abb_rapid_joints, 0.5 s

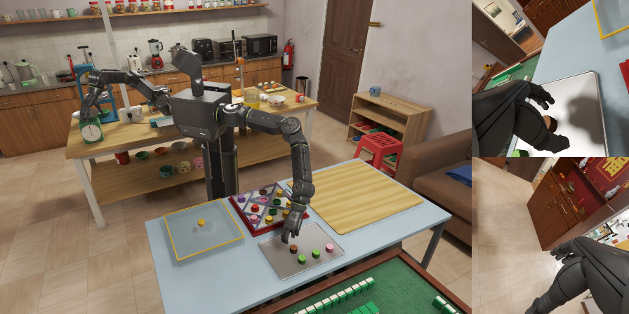R joints 52 117 -29 118 109 -69 13, 359 -439 400, 0 0 -100, 100 0 0, 81, tips 13 -10 103, 18 89 104, 3 90 105, -11 90 102, -24 88 86. L joints 82 90 -114 70 137 -31 -52, 415 621 56, -1 -2 -100, -100 8 1, 52, tips 12 -7 105, 20 -72 105, 5 -71 105, -8 -34 55, -18 -33 50. Torso joints 731. Base. Camera 1255 842 934, -76 -40 -50, -45 89 -4
T_ROB_R: MoveAbsJ [52.4,117.2,-28.8,117.5,109.4,-68.6,13.3], vmax, fine, tool0;
T_ROB_R: g_MoveTo 80.6;
T_ROB_R: Set_thumb [12.5,-10.4,103.3];
T_ROB_R: Set_index [17.8,89.0,104.3];
T_ROB_R: Set_middle [3.3,89.6,105.3];
T_ROB_R: Set_ring [-10.6,89.9,102.2];
T_ROB_R: Set_little [-23.7,87.8,85.8];
T_ROB_L: MoveAbsJ [81.7,89.5,-114.4,69.8,136.5,-30.8,-52.3], vmax, fine, tool0;
T_ROB_L: g_MoveTo 52.5;
T_ROB_L: Set_thumb [12.5,-6.8,104.9];
T_ROB_L: Set_index [20.3,-72.2,105.3];
T_ROB_L: Set_middle [5.2,-71.5,105.3];
T_ROB_L: Set_ring [-8.0,-34.1,55.5];
T_ROB_L: Set_little [-17.6,-33.1,49.6];
Set_torso [731.4];
Set_base [0.0,0.0,0.0];

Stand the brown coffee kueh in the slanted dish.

T_ROB_R: MoveAbsJ [52.4,117.3,-28.9,117.6,109.4,-68.6,13.2], vmax, fine, tool0;
T_ROB_L: MoveAbsJ [76.2,80.1,-114.0,52.5,152.6,-34.7,-64.7], vmax, fine, tool0;
T_ROB_L: Set_thumb [12.6,-6.2,104.9];
T_ROB_L: Set_index [20.3,-72.3,105.2];
T_ROB_L: Set_middle [5.2,-71.7,105.4];
T_ROB_L: Set_little [-17.4,-33.1,49.8];
Set_base [0.1,-0.1,0.0];
